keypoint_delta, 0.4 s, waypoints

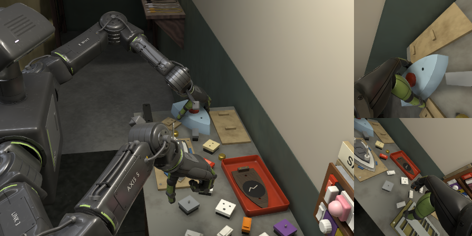R 42 630 647, 0 100 0, 87 0 49, 68, tips 15 5 125, 24 88 126, 6 88 126, -10 40 66, -21 39 59. L 78 752 1181, -18 94 29, -86 -1 -51, 96, tips 15 13 123, 23 -106 124, 6 -106 126, -10 -40 66, -21 -39 60. Base. Camera 782, 1 55 84, 100 -3 0

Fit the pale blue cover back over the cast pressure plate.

R500500500496500498504500502t500500500i500500500m500501500r500500500l500500500 L500500500518500511482500490t499488502i500510501m500507500r500500500l500500499 B500500500
